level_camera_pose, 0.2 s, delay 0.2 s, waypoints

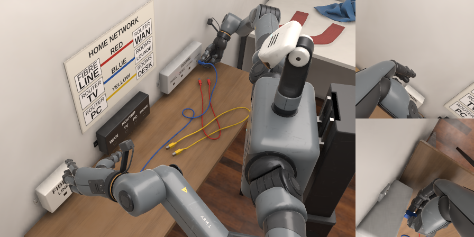R 117 1016 1377, -64 7 -77, 8 100 2, 6, tips 16 36 123, 25 59 124, 6 58 124, -14 43 56. L -198 710 562, -12 49 86, 97 -13 21, 96, tips 17 13 122, 29 -106 123, 6 -107 125, -18 -107 121. Base. Camera 1077, 0 71 71, 100 0 0
R529754594436507423508600502006t500500500i500500500m500500500r500500500 L450677390488549586597487521096t500500500i500500500m500500500r500500500 B500500500

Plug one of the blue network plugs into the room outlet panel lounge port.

R529754595436507423508600502000t505525490i499487495m500487494r500499500 L450678391488549586597487521096
